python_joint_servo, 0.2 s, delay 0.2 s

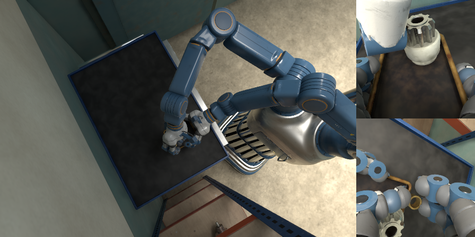R joints 81 56 87 104 -59 56 11, 495 -322 128, 40 41 -82, 90 -2 43, 6, tips 0 -17 108, 15 9 110, -15 14 110. L joints -79 78 -23 88 78 -37 50, 431 -338 69, 88 -25 -40, -33 -94 -13, 87, tips 0 56 116, 15 -51 118, -14 -58 117. Torso joints 260. Camera 529 -286 1087, -12 -11 -99, -69 73 1
right.servo_j([1.410, 0.983, 1.522, 1.807, -1.037, 0.978, 0.191])
right.gripper.move(0.006)
right.move_thumb(0.000, -0.017, 0.108)
right.move_index(0.015, 0.009, 0.110)
right.move_middle(-0.015, 0.014, 0.110)
left.servo_j([-1.387, 1.358, -0.397, 1.540, 1.353, -0.641, 0.874])
left.gripper.move(0.087)
left.move_thumb(0.000, 0.056, 0.116)
left.move_index(0.015, -0.051, 0.118)
left.move_middle(-0.014, -0.058, 0.117)
torso.move(0.260)

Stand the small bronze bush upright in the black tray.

right.servo_j([1.423, 1.036, 1.468, 1.841, -1.099, 0.929, 0.187])
right.gripper.move(0.004)
right.move_thumb(0.000, -0.016, 0.107)
right.move_index(0.015, 0.010, 0.110)
right.move_middle(-0.013, 0.010, 0.108)
left.servo_j([-1.389, 1.362, -0.397, 1.542, 1.344, -0.644, 0.891])
left.gripper.move(0.072)
left.move_thumb(0.000, 0.051, 0.116)
left.move_index(0.015, -0.049, 0.118)
left.move_middle(-0.013, -0.050, 0.118)
